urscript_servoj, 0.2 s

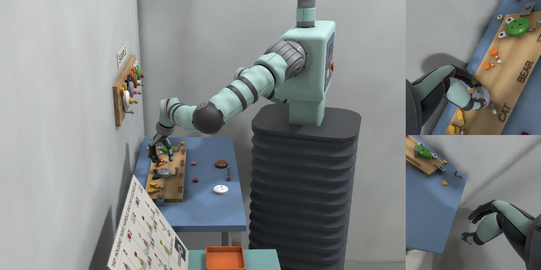R joints -4 13 -15 129 32 -102 50, 362 -198 935, 0 0 -100, 100 0 0, 31, tips 12 17 104, 20 61 105, 5 61 105. L joints 38 58 -54 104 71 -81 77, 433 254 912, -31 -1 -95, -95 -1 31, 37, tips 13 -15 104, 20 -64 105, 5 -64 105. Torso joints 371. Base. Camera -242 1709 1639, 32 -87 -37, -94 -34 -1
servoj([-0.0690, 0.2226, -0.2568, 2.2435, 0.5553, -1.7782, 0.8722]) # right
rq_move(157) # right
set_thumb([0.012, 0.017, 0.104]) # right
set_index([0.020, 0.061, 0.105]) # right
set_middle([0.005, 0.061, 0.105]) # right
servoj([0.6552, 1.0038, -0.9461, 1.8092, 1.2381, -1.4174, 1.3510]) # left
rq_move(139) # left
set_thumb([0.013, -0.015, 0.104]) # left
set_index([0.020, -0.064, 0.105]) # left
set_middle([0.005, -0.064, 0.105]) # left
set_torso([0.371])
set_base([0.000, 0.000, 0.0000])

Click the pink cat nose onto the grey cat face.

servoj([-0.0680, 0.2229, -0.2559, 2.2416, 0.5565, -1.7775, 0.8717]) # right
servoj([0.6572, 1.0020, -0.9470, 1.8067, 1.2409, -1.4192, 1.3508]) # left
rq_move(137) # left
set_thumb([0.013, -0.014, 0.104]) # left
set_index([0.020, -0.065, 0.105]) # left
set_base([0.000, 0.000, -0.0003])
